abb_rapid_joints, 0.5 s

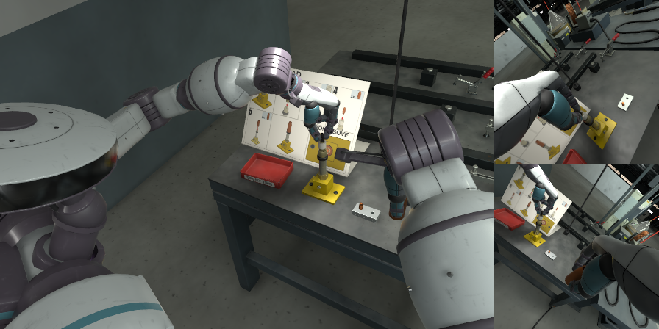R joints 118 65 -60 124 -100 80 -148, 663 -223 301, 0 0 -100, 90 44 0, 20, tips 22 38 153, 30 81 155, 6 75 155. L joints 111 43 -61 110 56 -86 49, 790 112 219, -1 -1 -100, -98 19 0, 0, tips 20 -47 153, 24 -71 155, 9 -55 80. Torso joints 270. Camera 199 -498 849, 38 67 -64, 80 -59 -14
T_ROB_R: MoveAbsJ [118.0,64.8,-59.5,124.0,-100.2,79.6,-147.9], vmax, fine, tool0;
T_ROB_R: g_MoveTo 19.6;
T_ROB_R: Set_thumb [22.0,37.9,153.4];
T_ROB_R: Set_index [29.7,81.0,154.8];
T_ROB_R: Set_middle [6.1,74.7,154.6];
T_ROB_L: MoveAbsJ [110.5,42.6,-61.1,110.1,56.4,-86.3,48.6], vmax, fine, tool0;
T_ROB_L: g_MoveTo 0.0;
T_ROB_L: Set_thumb [20.0,-46.8,152.6];
T_ROB_L: Set_index [24.3,-70.6,154.8];
T_ROB_L: Set_middle [8.7,-55.2,79.7];
Set_torso [269.9];

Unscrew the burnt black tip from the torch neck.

T_ROB_R: MoveAbsJ [118.0,64.8,-59.5,124.1,-100.2,79.6,-147.8], vmax, fine, tool0;
T_ROB_R: g_MoveTo 4.1;
T_ROB_R: Set_thumb [22.1,48.9,150.4];
T_ROB_R: Set_index [29.2,70.5,152.0];
T_ROB_R: Set_middle [6.3,73.9,154.3];
T_ROB_L: MoveAbsJ [117.2,33.3,-70.0,106.6,48.2,-114.9,96.2], vmax, fine, tool0;
T_ROB_L: Set_thumb [19.8,-47.1,152.6];
T_ROB_L: Set_index [24.3,-70.1,154.8];
T_ROB_L: Set_middle [8.7,-55.2,79.5];
